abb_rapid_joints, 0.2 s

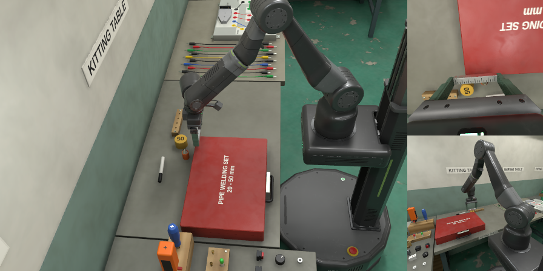R joints -18 43 86 0 50 16, 564 91 111, 1 0 -100, -3 100 0, 99. Torso joints 435. Base. Camera 313 1118 1191, 15 -68 -72, -99 -12 -9
MoveAbsJ [-17.5,43.2,86.3,0.0,49.9,15.8], vmax, fine, tool0;
g_MoveTo 99.1;
Set_torso [435.2];
Set_base [0.0,0.0,0.0];

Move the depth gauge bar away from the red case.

MoveAbsJ [-12.1,41.4,90.6,0.2,47.5,11.1], vmax, fine, tool0;
g_MoveTo 89.2;
Set_base [-0.1,0.1,0.0];
